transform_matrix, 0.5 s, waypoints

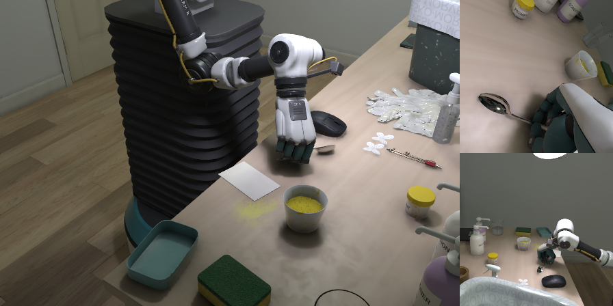R 471 -251 2, -15 5 -99, 72 -68 -14, 0, tips 17 37 106, 19 50 107, 6 44 65, -9 41 58, -21 41 53. Camera 795 -957 546, -47 68 -57, 82 57 0
matrix: 0.675 0.721 -0.154 0.471 0.734 -0.677 0.047 -0.251 -0.070 -0.145 -0.987 0.002; gripper: 0.000; thumb: 0.017 0.037 0.106; index: 0.019 0.050 0.107; middle: 0.006 0.044 0.065; ring: -0.009 0.041 0.058; little: -0.021 0.041 0.053

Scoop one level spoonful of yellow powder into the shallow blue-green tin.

matrix: 0.672 0.727 -0.141 0.471 0.738 -0.673 0.048 -0.251 -0.059 -0.136 -0.989 0.026; thumb: 0.019 0.047 0.101; index: 0.022 0.041 0.102; middle: 0.006 0.045 0.063; ring: -0.010 0.041 0.057; little: -0.022 0.042 0.051
